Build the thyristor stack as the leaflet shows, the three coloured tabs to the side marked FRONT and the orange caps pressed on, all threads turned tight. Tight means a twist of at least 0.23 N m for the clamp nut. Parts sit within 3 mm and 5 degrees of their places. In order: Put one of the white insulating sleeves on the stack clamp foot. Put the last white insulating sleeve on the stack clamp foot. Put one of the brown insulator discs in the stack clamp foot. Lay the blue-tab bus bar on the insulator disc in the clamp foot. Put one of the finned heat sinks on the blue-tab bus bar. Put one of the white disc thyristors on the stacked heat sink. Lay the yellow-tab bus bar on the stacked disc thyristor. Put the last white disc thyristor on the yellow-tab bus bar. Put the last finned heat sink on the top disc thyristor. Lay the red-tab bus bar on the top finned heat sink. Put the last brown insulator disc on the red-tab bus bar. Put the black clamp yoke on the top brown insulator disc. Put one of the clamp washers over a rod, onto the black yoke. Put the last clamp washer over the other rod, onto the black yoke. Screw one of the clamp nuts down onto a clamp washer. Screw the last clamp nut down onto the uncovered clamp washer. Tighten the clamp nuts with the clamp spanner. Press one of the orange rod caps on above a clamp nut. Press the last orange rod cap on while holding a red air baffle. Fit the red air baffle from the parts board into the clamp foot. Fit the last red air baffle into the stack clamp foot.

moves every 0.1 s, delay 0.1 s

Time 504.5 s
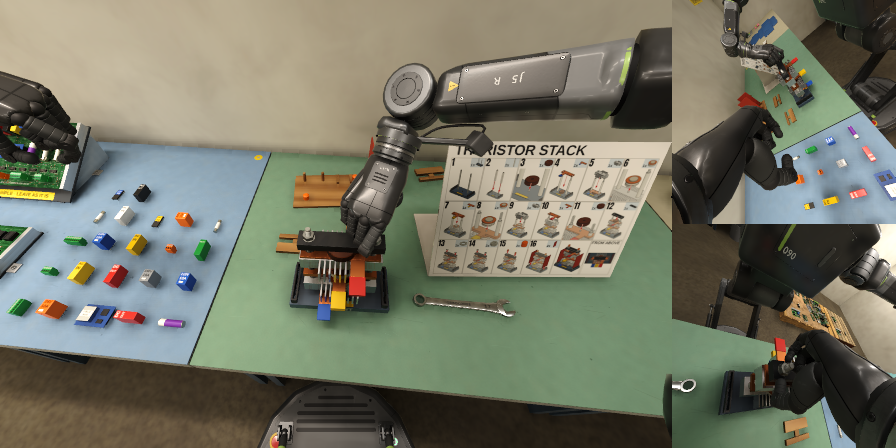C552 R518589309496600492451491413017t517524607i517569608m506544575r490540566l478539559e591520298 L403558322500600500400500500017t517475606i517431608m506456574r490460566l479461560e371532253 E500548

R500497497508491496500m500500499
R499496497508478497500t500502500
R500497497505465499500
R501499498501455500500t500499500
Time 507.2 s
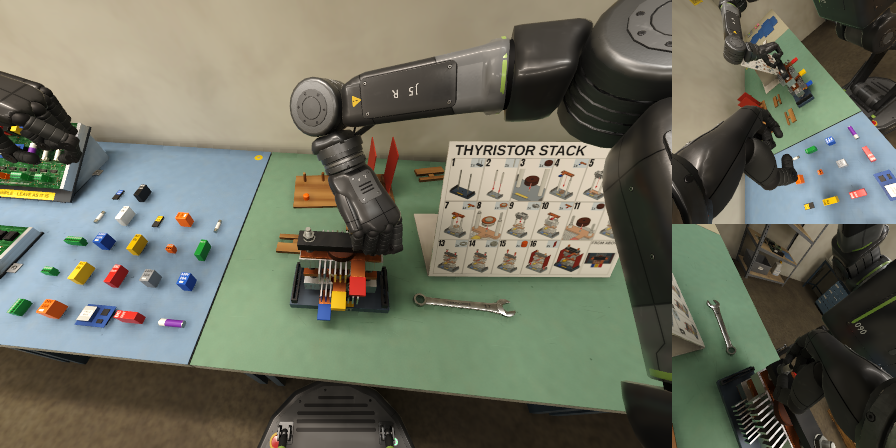C552 R519588308504600493551492414005t517532606i518560608m506544569r490540562l479539555e569520305 L403558322500600500400500500017t517475606i517431608m506456574r490460566l479461560e371532254 E500548

R501501500500518500500t503516491m500500497r500500497l500501498
R501501500500518500500
R501501500500517500500m500500497r500501497l500500498
R501501500500518500500
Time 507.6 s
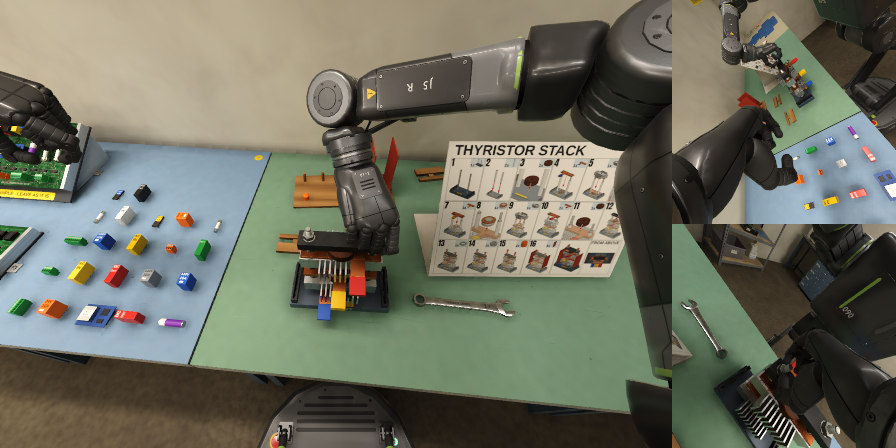C552 R519588308503600492533491406005t515532606i519560608m506544566r490540559l479541553e571521305 L403558322500600500400500500017t517475606i517431608m506456574r490460566l479461560e371532254 E500548

R501501500500518500500e511498497
R501501500500518501500t506516491m500501498r499501499l500501499
R501501499500518501500
R501501499500518500500
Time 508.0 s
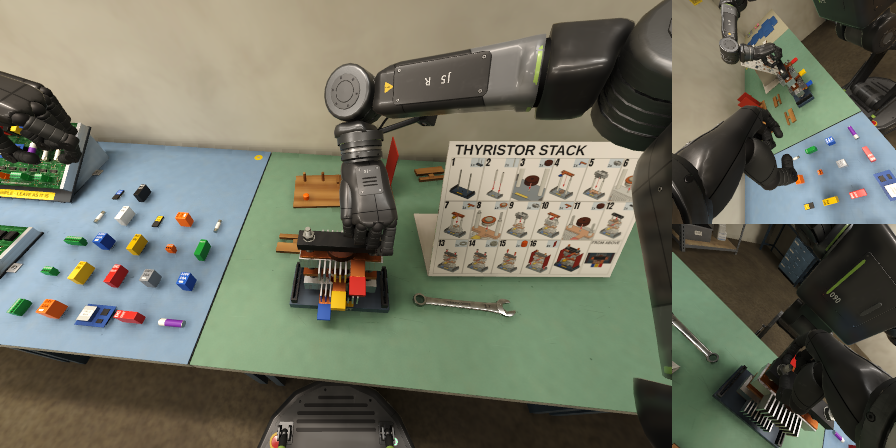C552 R518588309501600491512491401005t513532606i519561609m506544564r490541557l479541552e576520304 L403558322500600500400500500017t517475606i517431608m506456574r490460566l479461560e371532254 E500548

R502501500500518500500t508516490r500502499
R502501499500517500500t508514493i502484491r500501499
R503501499500513500500t503506497i500493497
Rt499500500i501500500r500499500
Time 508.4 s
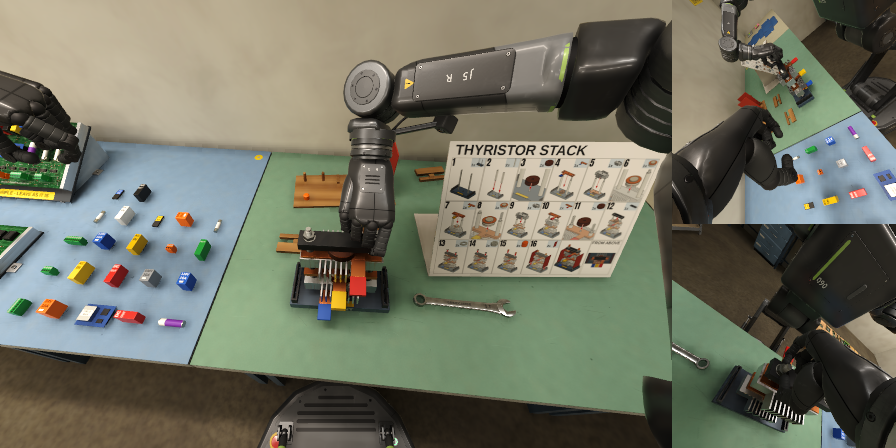C552 R518588309499600492491492401005t513533606i519560608m506545562r490543556l478541551e581520302 L403558322500600500400500500017t517475606i517431608m506456574r490460566l479461560e371532253 E500548

Rt499499500i501502501
Rt500497500i500503500
Rt501496500i500503500
Rt501494502i500505500m500500501r500500501l500500501
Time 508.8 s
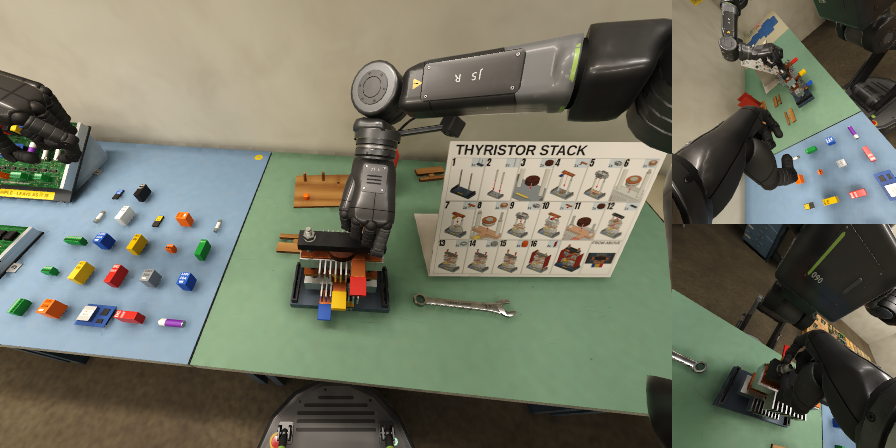C552 R518588309499600492485492401006t511532606i519562609m506545562r490542556l478541551e582520302 L403558322500600500400500500017t517475606i517431608m506456574r490460566l479461560e371532253 E500548

Rt503492501i499509499m500499505r500499504l501498503
Rt504491502i498508499m500499506l500498505
Rt505491501i498503499m500500506r500499507l500499503
Rt504497500m500500506l500500502
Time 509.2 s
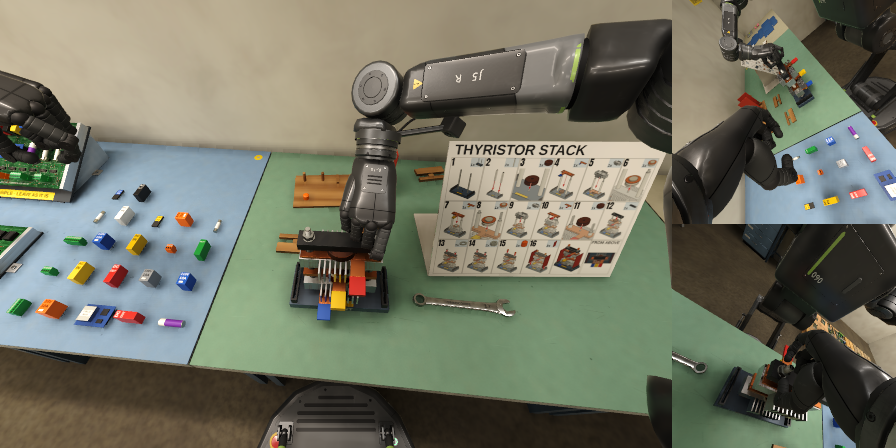C552 R519588309499600492485492401017t514524607i518570608m506544567r490541559l479540554e582520302 L403558322500600500400500500017t517475606i517431608m506456574r490460566l479461560e371532253 E500548

Rt501503499m500500505r500500504l500500502
R501499499i500499500m500499504r500500502
Rm500500503r500500502
Rm500500503l501500502
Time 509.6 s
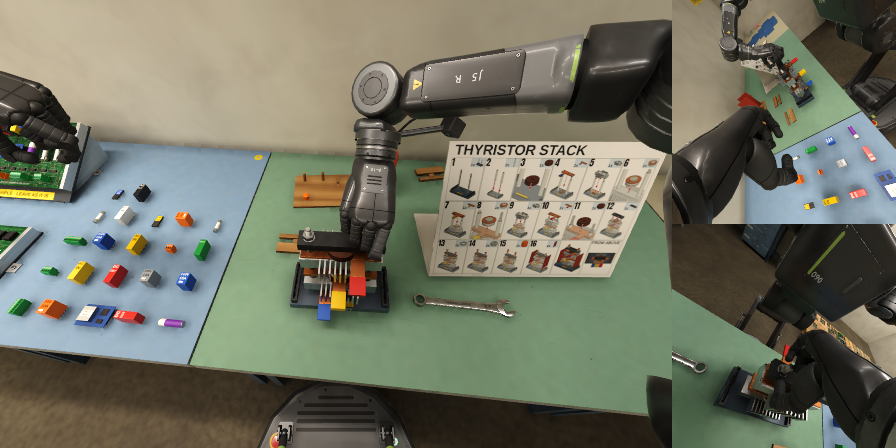C552 R518588309499600492485492402018t517524607i517569608m506544573r490540565l478539557e582520302 L403558322500600500400500500017t517475606i517431608m506456574r490460566l479461560e371532253 E500548

Rt500501500
hold
Rm499500501l500500501
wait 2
R501498499500494500500m500500499
R500497499500488500500
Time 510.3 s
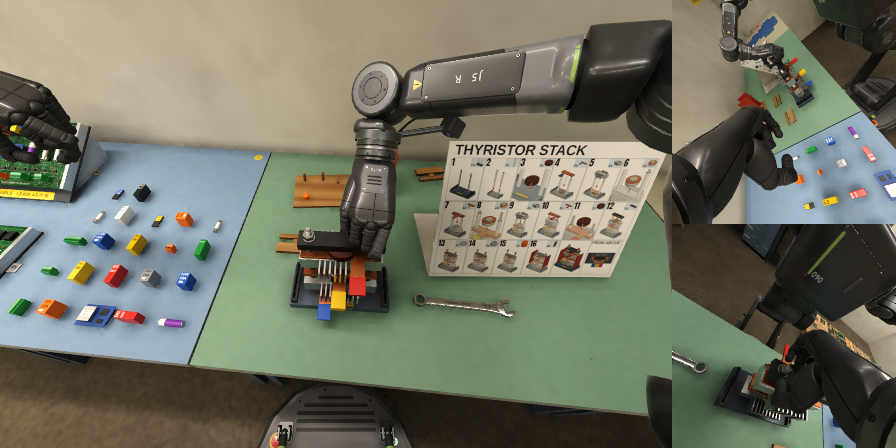C552 R518588309499600492485492402016t517525607i517569608m506544576r490540566l479539559e582520302 L403558322500600500400500500017t517475606i517431608m506456574r490460566l479461560e371532253 E500548

R500498499500484500500
R500499499500483500500
R501499499500483500500
R501499499500483500500
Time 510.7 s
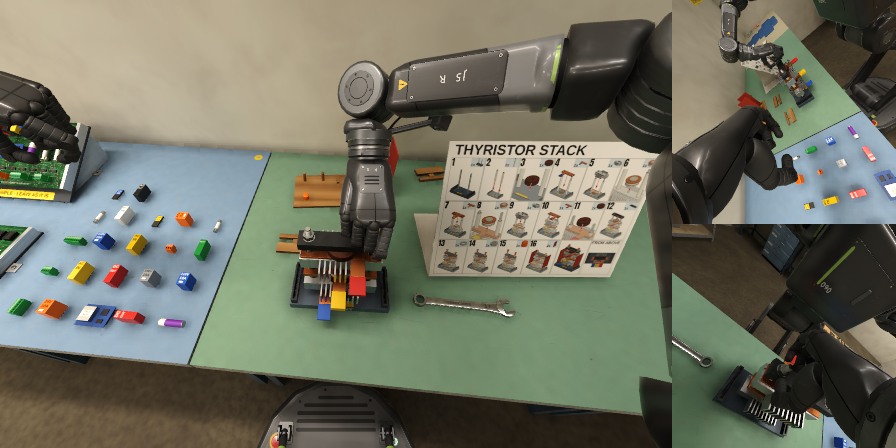C552 R518588309500600491503491400016t517525607i517569608m506544575r490540566l479539559e578521303 L403558322500600500400500500017t517475606i517431608m506456574r490460566l479461560e371532253 E500548

R501499498501484500500
R501499498501483500500
R501499498500483500500e486496501
R502499499500483500500
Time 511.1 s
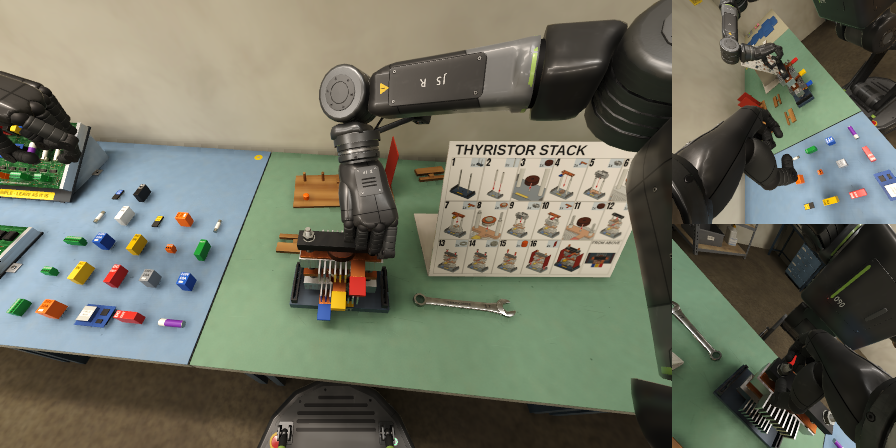C552 R518588308502600492527492404016t517525607i517569608m506544575r490540566l479539559e572520304 L403558322500600500400500500017t517475606i517431608m506456574r490460566l479461560e371532253 E500548

R501499499500484500500
R501500499500484500500
R501500498500483500500t500503499i500497499m500500499r500500499
R502501498500484500500t500501500i500498500r500499500
